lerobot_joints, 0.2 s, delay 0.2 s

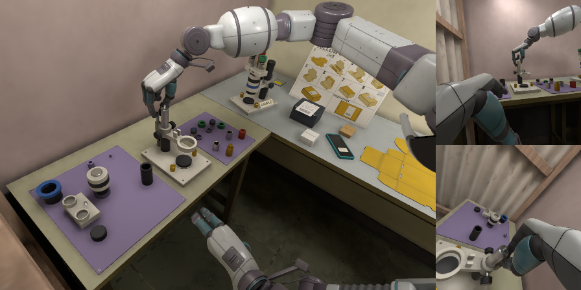R joints 123 54 -104 94 109 -40 -30, 801 -204 165, 9 5 -99, 50 86 9, 0, tips 23 47 153, 25 71 155, 9 56 79. L joints 1 12 -12 141 28 -42 10, 458 18 31, 32 -60 -73, -89 9 -46, 119, tips 21 14 152, 30 -130 154, 6 -130 154. Torso joints 419. Base. Camera 402 366 636, 22 -72 -65, -91 -39 13
{"right_j1.pos": 123.5, "right_j2.pos": 53.8, "right_j3.pos": -103.8, "right_j4.pos": 94.3, "right_j5.pos": 109.0, "right_j6.pos": -40.4, "right_j7.pos": -29.8, "right_grip.pos": 0, "right_thumb_x.pos": 23.1, "right_thumb_y.pos": 46.5, "right_thumb_z.pos": 152.7, "right_index_x.pos": 25.2, "right_index_y.pos": 70.5, "right_index_z.pos": 154.8, "right_middle_x.pos": 8.6, "right_middle_y.pos": 55.7, "right_middle_z.pos": 78.8, "left_j1.pos": 0.8, "left_j2.pos": 12.2, "left_j3.pos": -11.6, "left_j4.pos": 141.1, "left_j5.pos": 28.3, "left_j6.pos": -42.4, "left_j7.pos": 9.5, "left_grip.pos": 100, "left_thumb_x.pos": 21.4, "left_thumb_y.pos": 13.5, "left_thumb_z.pos": 151.9, "left_index_x.pos": 29.9, "left_index_y.pos": -129.7, "left_index_z.pos": 153.6, "left_middle_x.pos": 5.8, "left_middle_y.pos": -130.2, "left_middle_z.pos": 154.5, "t1.pos": 419.3, "forward.pos": 0.0, "left.pos": 0.0, "turn_left.pos": 0.0}

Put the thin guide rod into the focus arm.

{"right_j1.pos": 123.8, "right_j2.pos": 53.9, "right_j3.pos": -103.4, "right_j4.pos": 94.4, "right_j5.pos": 109.0, "right_j6.pos": -41.1, "right_j7.pos": -29.5, "right_grip.pos": 0, "right_thumb_x.pos": 26.8, "right_thumb_y.pos": 62.2, "right_thumb_z.pos": 148.0, "right_index_x.pos": 26.7, "right_index_y.pos": 56.1, "right_index_z.pos": 149.6, "right_middle_x.pos": 8.6, "right_middle_y.pos": 55.3, "right_middle_z.pos": 78.8, "left_j1.pos": 0.8, "left_j2.pos": 12.2, "left_j3.pos": -11.6, "left_j4.pos": 141.2, "left_j5.pos": 28.3, "left_j6.pos": -42.3, "left_j7.pos": 9.5, "left_grip.pos": 100, "left_thumb_x.pos": 21.3, "left_thumb_y.pos": 13.5, "left_thumb_z.pos": 151.9, "left_index_x.pos": 30.0, "left_index_y.pos": -129.6, "left_index_z.pos": 153.6, "left_middle_x.pos": 5.8, "left_middle_y.pos": -130.1, "left_middle_z.pos": 154.5, "t1.pos": 419.3, "forward.pos": 0.1, "left.pos": 0.1, "turn_left.pos": 0.0}
